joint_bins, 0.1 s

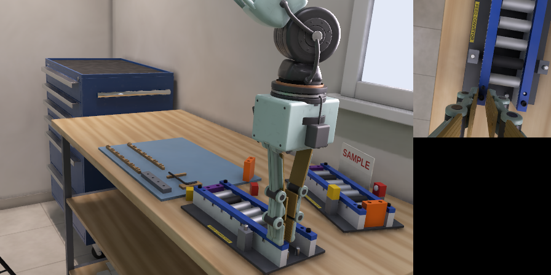R joints 29 69 60 0 51 61, 920 -487 78, 0 0 -100, 100 1 0, 15. Torso joints 264. Base. Camera 421 -951 429, 55 79 -27, 83 -56 6

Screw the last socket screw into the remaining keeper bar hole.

128 128 128 128 128 97 21 128 128 128 128
